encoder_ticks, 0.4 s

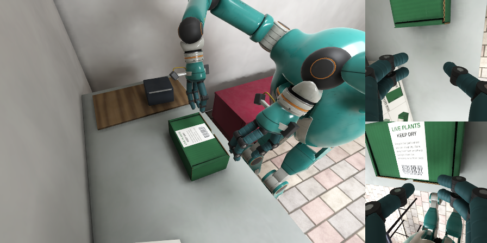R joints 137 67 -101 100 -53 62 -35, 513 -77 138, 2 38 -92, -3 -92 -38, 32, tips 0 -25 146, 12 24 147, -12 24 147. L joints 150 76 -107 121 97 -67 63, 503 161 162, 39 -6 -92, -90 16 -40, 49, tips 0 34 146, 12 -33 147, -12 -33 147. Torso joints 394. Base. Camera 755 340 530, -29 -66 -70, -92 40 0
3608,2805,897,3188,1446,2749,1645,32,0,-25,146,12,24,147,-12,24,147,3753,2916,827,3428,3151,1288,2770,49,0,34,146,12,-33,147,-12,-33,147,394,0,0,2048

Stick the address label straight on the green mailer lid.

3617,2949,883,3220,1464,2818,1547,45,0,-31,146,12,30,146,-12,31,147,3750,2915,826,3428,3149,1290,2771,50,0,34,146,12,-33,147,-12,-33,146,395,0,0,2048
